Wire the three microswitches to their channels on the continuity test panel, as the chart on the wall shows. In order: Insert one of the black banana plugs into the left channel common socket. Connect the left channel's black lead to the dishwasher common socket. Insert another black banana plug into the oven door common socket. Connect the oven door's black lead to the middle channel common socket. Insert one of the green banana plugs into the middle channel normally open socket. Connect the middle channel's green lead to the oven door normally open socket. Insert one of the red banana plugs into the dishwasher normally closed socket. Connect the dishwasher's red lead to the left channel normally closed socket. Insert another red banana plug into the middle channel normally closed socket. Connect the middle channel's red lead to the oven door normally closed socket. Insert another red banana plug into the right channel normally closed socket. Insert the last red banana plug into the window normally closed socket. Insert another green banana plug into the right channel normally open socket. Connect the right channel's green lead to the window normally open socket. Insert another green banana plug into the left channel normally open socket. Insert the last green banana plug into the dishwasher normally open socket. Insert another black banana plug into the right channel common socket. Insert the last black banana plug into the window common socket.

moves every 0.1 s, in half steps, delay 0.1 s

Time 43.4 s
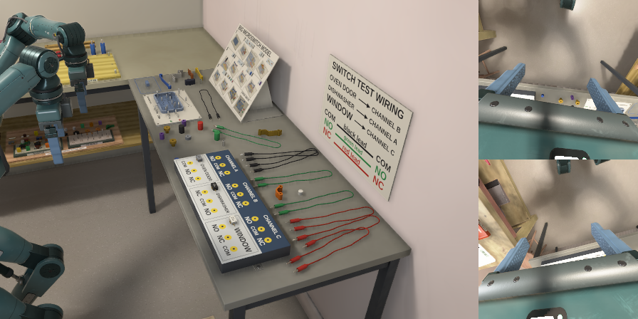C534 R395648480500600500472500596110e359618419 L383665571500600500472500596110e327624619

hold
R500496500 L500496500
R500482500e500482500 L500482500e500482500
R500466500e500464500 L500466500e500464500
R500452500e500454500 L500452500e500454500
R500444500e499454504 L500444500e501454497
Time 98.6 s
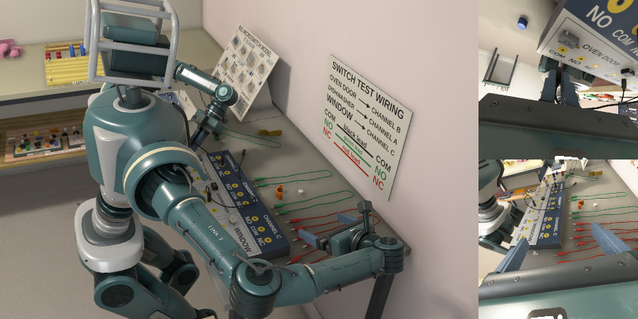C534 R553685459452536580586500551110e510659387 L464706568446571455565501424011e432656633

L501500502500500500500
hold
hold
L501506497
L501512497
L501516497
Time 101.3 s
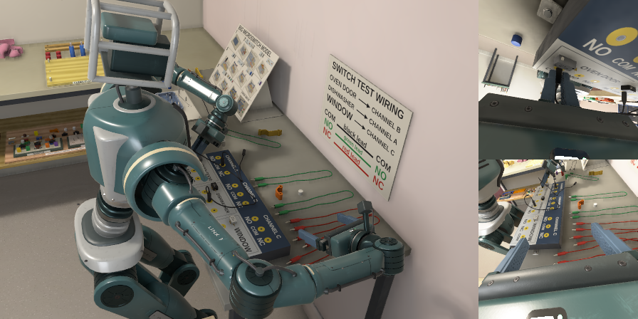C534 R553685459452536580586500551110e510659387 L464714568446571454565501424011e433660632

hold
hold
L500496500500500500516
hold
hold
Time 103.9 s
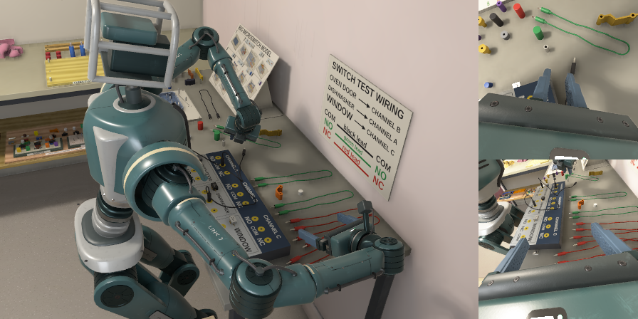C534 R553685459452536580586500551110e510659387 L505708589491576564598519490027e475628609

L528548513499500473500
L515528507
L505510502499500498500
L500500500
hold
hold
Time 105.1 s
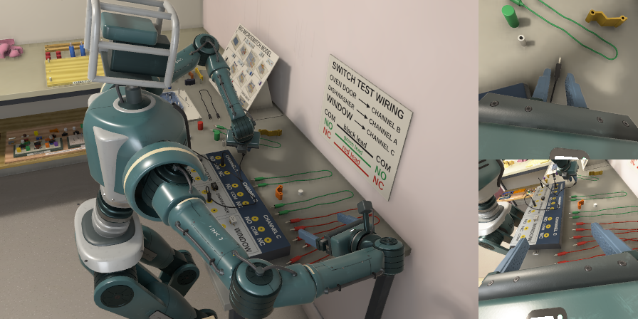C534 R553685459452536580586500551110e510659387 L510721596505577564600501491027e474636613

L502528516e491532516
L501522508e496528508
L501516504
L501510502
L500504500
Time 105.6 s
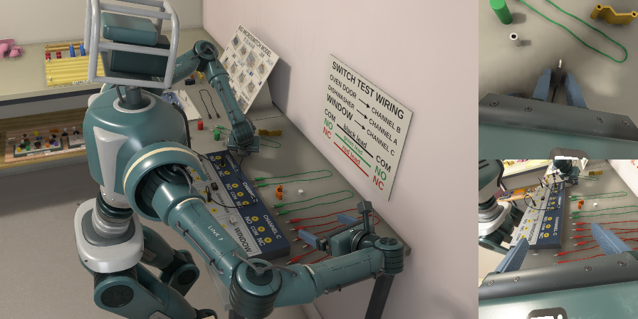C534 R553685459452536580586500551110e510659387 L510726598505576564600501491026e473642615

hold
hold
L500504500500500500474
hold
hold
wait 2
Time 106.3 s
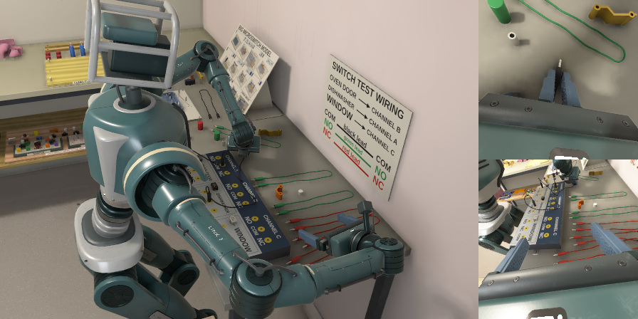C534 R553685459452536580586500551110e510659387 L511726598506576565600500491012e474642614

hold
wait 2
L498476501
L497446499499498504500
L500410489500494519500
L499396479501488538500
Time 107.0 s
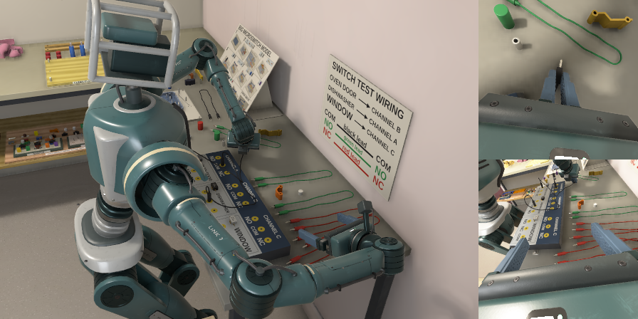C534 R553685460452536580586500551110e510659387 L510721598505576564600501491011e472639615

L499394467496482554500e531450457
L496404453486478562500e541446441
L497420437473478563500e542450434
L495436425459476559500e537464438
L494454417448474550500e529492458
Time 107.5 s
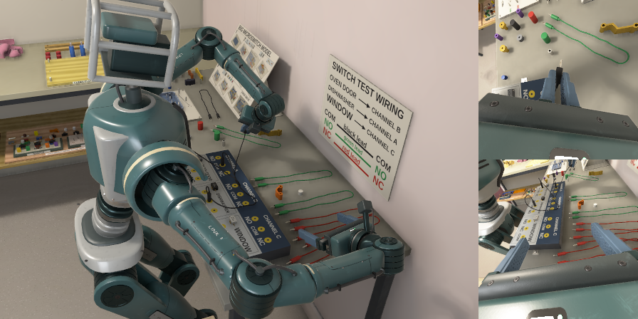C534 R553685459452536580586500551110e510659387 L510696588461574554589545503011e479626604

L494466413439472543500e520522484
L495478408430472529500e510538509
L495486408423472517500e495540527
L494492406422472502500
L494498406424470489500
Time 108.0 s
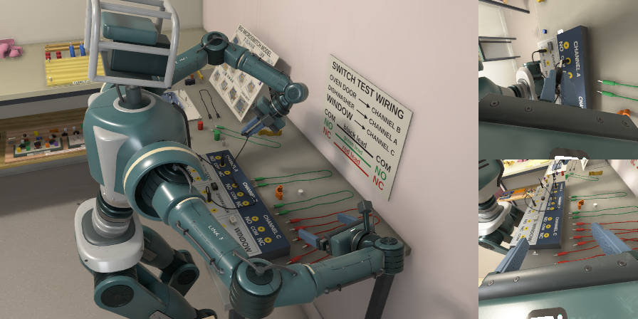C534 R553685459452536580586500551110e510659387 L509688563430571492571569484011e482632603

L495500404429470474500
L497504401435470461500
L496512400445470452500
L495526402454470448500
L493558420467472450500e449544542
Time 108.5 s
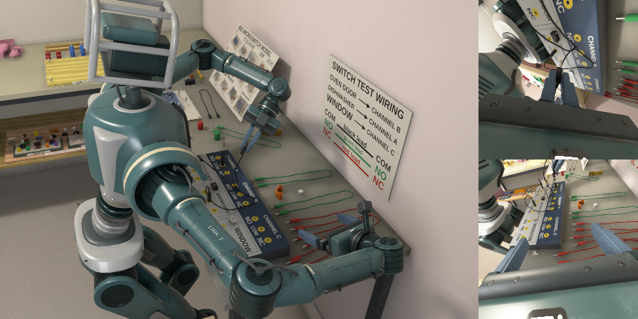C534 R553685459452536580586500551110e510659387 L508689538460567438592530473011e469644618

L492584443478478455500e458546532
L490582467487486471500
L492562484
L495536493
L497514497502500499500
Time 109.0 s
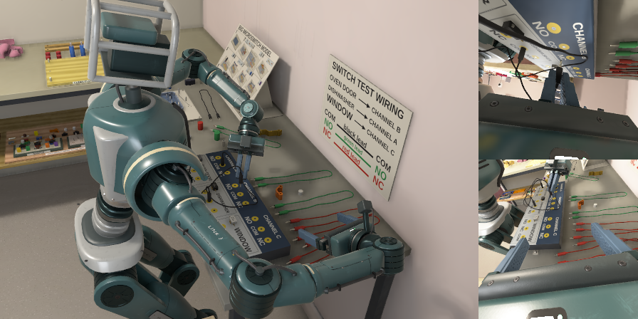C534 R553685459452536580586500551110e510659387 L506706528486564425599502484011e464653622

hold
hold
hold
L502506499
L502512499
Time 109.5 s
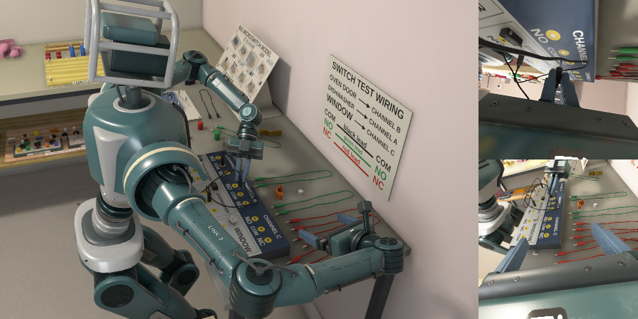C534 R553685459452536580586500551110e510659387 L506707527486565425599502484011e464653622

L502516499
L502514499
L502512499
L500510500
L500510500
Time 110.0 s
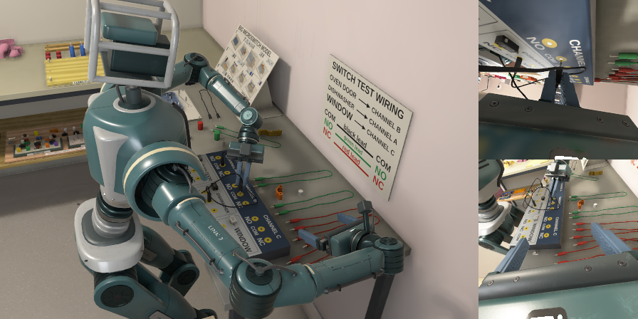C534 R553685459452536580586500551110e510659387 L506710527486565425599502484011e465655621

L501510502
L500508500
hold
hold
L500510500
L500518500
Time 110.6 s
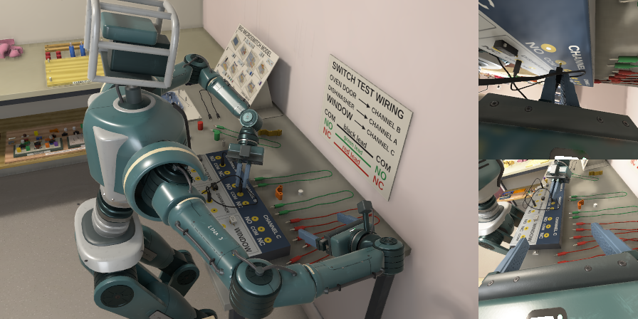C534 R553685459452536580586500551110e510659387 L506712527486565425599502484011e465656621

L500520500
L500518500
L500520500e505504496
L500518500e507498495
Le507498495
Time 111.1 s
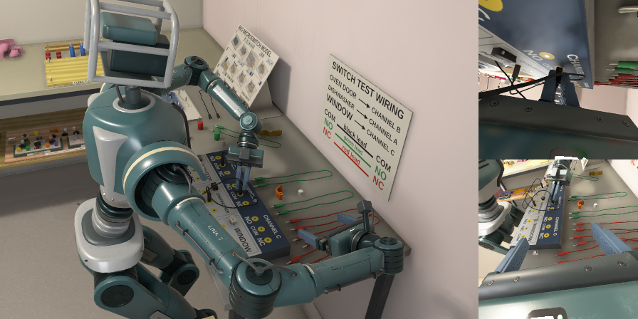C534 R553685459452536580586500551110e510659387 L506714527486564425599502483011e465658621

hold
L500512500
L500506500
L500502500
L500498500
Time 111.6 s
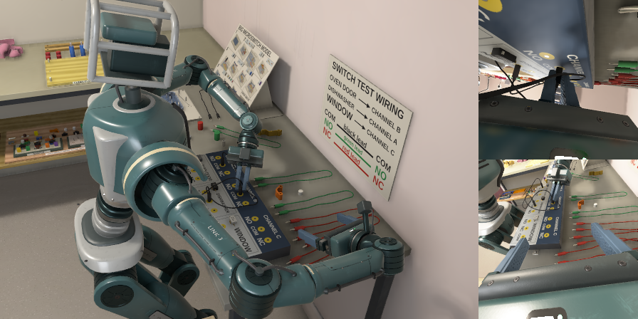C534 R553685459452536580586500551110e510659387 L506714527486564425599502483011e465657621

hold
hold
R500500500500500500460 L500498500500500500516
R500500500500500500460
R500500500500500500460
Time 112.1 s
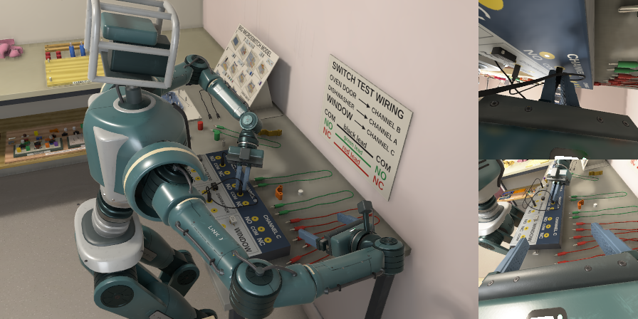C534 R553685459452536580586500551106e510659387 L506714527486565425599502484011e465656621

R500500500500500500460
R500500500500500500460
R500500500500500500460
R500500500500500500460
R500502500500500500466
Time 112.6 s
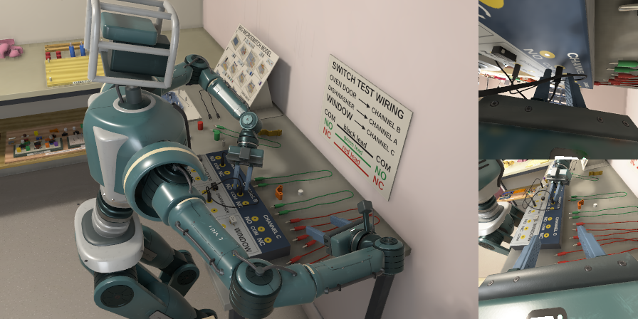C534 R553685459452536580586500551061e510659387 L506714527486565425599502484027e465656621

L500500500
hold
hold
hold
hold
